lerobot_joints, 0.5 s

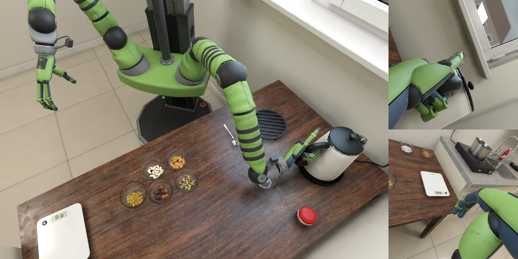R joints -51 1 -30 115 -44 42 42, 539 -180 305, 0 0 -100, 100 0 0, 118, tips 15 -28 141, 23 110 144, 6 110 144. L joints 19 53 -27 78 86 -95 59, 503 816 188, 8 96 26, 100 -9 1, 0, tips 74 -112 91, 22 -36 60, 5 -36 54. Torso joints 352. Camera 971 483 915, -53 -18 -83, -27 96 -4
{"right_j1.pos": -50.5, "right_j2.pos": 0.5, "right_j3.pos": -29.7, "right_j4.pos": 114.7, "right_j5.pos": -44.0, "right_j6.pos": 42.2, "right_j7.pos": 41.6, "right_grip.pos": 100, "right_thumb_x.pos": 15.1, "right_thumb_y.pos": -27.7, "right_thumb_z.pos": 140.8, "right_index_x.pos": 23.2, "right_index_y.pos": 110.2, "right_index_z.pos": 143.8, "right_middle_x.pos": 6.2, "right_middle_y.pos": 110.4, "right_middle_z.pos": 143.8, "left_j1.pos": 18.9, "left_j2.pos": 53.5, "left_j3.pos": -27.1, "left_j4.pos": 77.9, "left_j5.pos": 85.7, "left_j6.pos": -95.1, "left_j7.pos": 59.3, "left_grip.pos": 0, "left_thumb_x.pos": 73.7, "left_thumb_y.pos": -112.0, "left_thumb_z.pos": 90.8, "left_index_x.pos": 21.9, "left_index_y.pos": -36.2, "left_index_z.pos": 59.7, "left_middle_x.pos": 5.3, "left_middle_y.pos": -35.5, "left_middle_z.pos": 53.5, "t1.pos": 352.2}

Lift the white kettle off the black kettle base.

{"right_j1.pos": -50.5, "right_j2.pos": 0.4, "right_j3.pos": -29.7, "right_j4.pos": 114.9, "right_j5.pos": -44.1, "right_j6.pos": 42.1, "right_j7.pos": 41.7, "right_grip.pos": 100, "right_thumb_x.pos": 15.1, "right_thumb_y.pos": -27.7, "right_thumb_z.pos": 140.8, "right_index_x.pos": 23.2, "right_index_y.pos": 110.1, "right_index_z.pos": 143.8, "right_middle_x.pos": 6.2, "right_middle_y.pos": 110.4, "right_middle_z.pos": 143.8, "left_j1.pos": 16.4, "left_j2.pos": 49.3, "left_j3.pos": -29.6, "left_j4.pos": 78.9, "left_j5.pos": 82.7, "left_j6.pos": -97.2, "left_j7.pos": 58.0, "left_grip.pos": 0, "left_thumb_x.pos": 61.6, "left_thumb_y.pos": -116.7, "left_thumb_z.pos": 89.1, "left_index_x.pos": 22.1, "left_index_y.pos": -39.3, "left_index_z.pos": 58.2, "left_middle_x.pos": 5.1, "left_middle_y.pos": -39.6, "left_middle_z.pos": 53.4, "t1.pos": 352.7}
